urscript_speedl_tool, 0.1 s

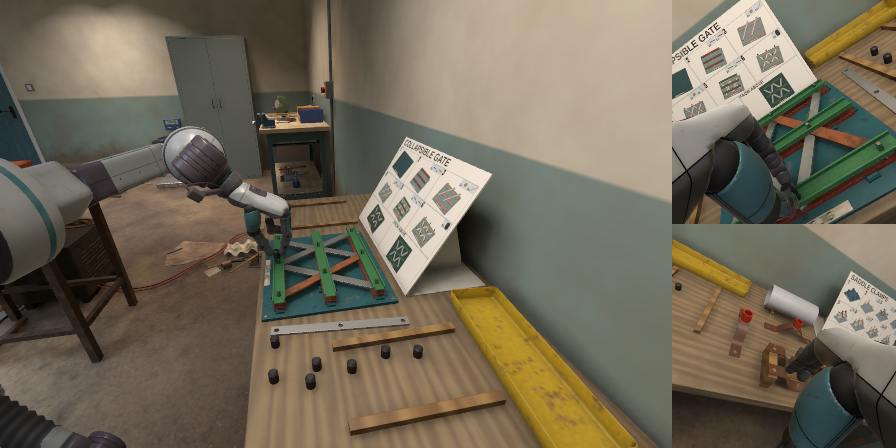R -190 252 57, 0 100 0, 99 0 -17, 119, tips 21 -14 152, 30 130 154, 6 130 155. L -151 360 621, 8 100 2, -98 8 -16, 2, tips 21 -41 153, 24 -71 155, 9 -55 79. Camera 424, -1 43 90, 100 2 0

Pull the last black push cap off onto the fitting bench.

speedl(in_tool([0.000, 0.000, 0.000, 0.00, 0.00, 0.00]), a=5) # right
rq_move(0) # right
set_thumb([0.000, 0.000, 0.000]) # right
set_index([0.000, 0.000, 0.000]) # right
set_middle([0.000, 0.000, 0.000]) # right
speedl(in_tool([0.072, -0.001, -0.041, 0.00, 0.00, 0.00]), a=5) # left
rq_move(255) # left
set_thumb([-0.002, 0.015, 0.003]) # left
set_index([-0.001, -0.022, 0.009]) # left
set_middle([0.000, 0.000, 0.000]) # left
